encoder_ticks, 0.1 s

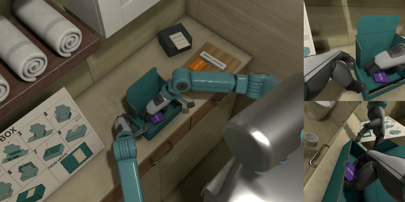R joints 46 24 -52 87 56 -61 -31, 509 -69 879, 13 -5 -99, 34 94 0, 46, tips 15 15 125, 21 76 125, 4 75 126. L joints 26 14 -30 101 28 -62 50, 513 30 929, 0 -63 -78, -100 -4 3, 70, tips 17 -4 124, 23 -88 125, 4 -90 125. Torso joints 362. Base. Camera 30 366 2010, 40 -35 -84, -71 -71 -4
2569,2324,1460,3039,2686,1352,1698,46,15,15,125,21,76,125,4,75,126,2347,2209,1707,3201,2364,1342,2621,70,17,-4,124,23,-88,125,4,-90,125,362,0,0,2048

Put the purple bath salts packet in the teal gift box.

2571,2322,1460,3033,2687,1352,1694,47,15,14,125,21,77,125,4,77,126,2341,2202,1699,3184,2350,1345,2623,70,15,-5,124,21,-90,125,4,-90,125,361,0,0,2048
